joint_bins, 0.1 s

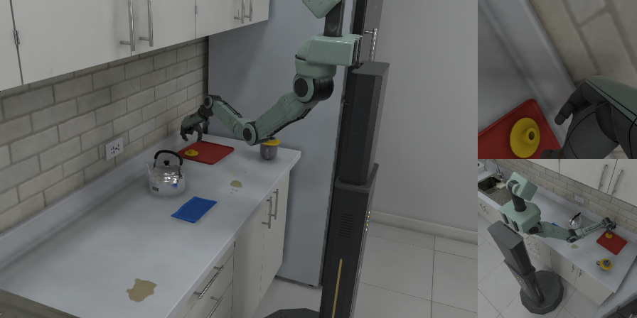R joints 31 43 62 12 -65 -50, 767 -364 993, 7 -34 -94, 98 20 0, 28, tips 19 24 148, 20 89 150, 8 53 89, -13 48 80. Torso joints 721. Base. Camera -308 1632 1832, 35 -85 -39, -92 -39 4

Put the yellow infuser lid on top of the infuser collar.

127 128 127 128 129 128 62 128 128 128 128 128 128 128 128 128 128 128 128 128 128 128 128
